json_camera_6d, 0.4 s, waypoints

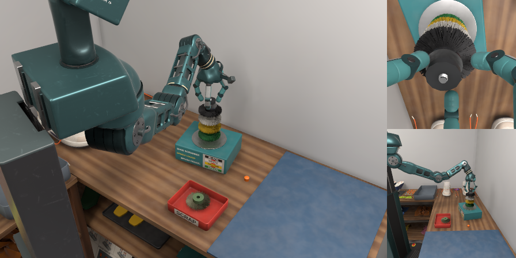R 58 -105 1461, 0 80 60, -93 22 -30, 54, tips 0 -36 152, 29 17 152, -31 18 152. Base. Camera 1839, 0 -80 -60
{"arm": {"position": [0.058, -0.105, 1.461], "rotation": [0.374, 0.553, -0.745, -0.927, 0.223, -0.301], "gripper": 0.054, "thumb": [0.000, -0.036, 0.152], "index": [0.029, 0.017, 0.152], "middle": [-0.031, 0.018, 0.152]}, "base": [0.000, 0.000, 0.000]}

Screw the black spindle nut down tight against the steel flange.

{"arm": {"position": [0.054, -0.102, 1.457], "rotation": [0.694, 0.431, -0.577, -0.720, 0.414, -0.556], "gripper": 0.073, "thumb": [0.000, -0.045, 0.152], "index": [0.038, 0.022, 0.152], "middle": [-0.038, 0.022, 0.152]}, "base": [0.000, 0.000, 0.000]}
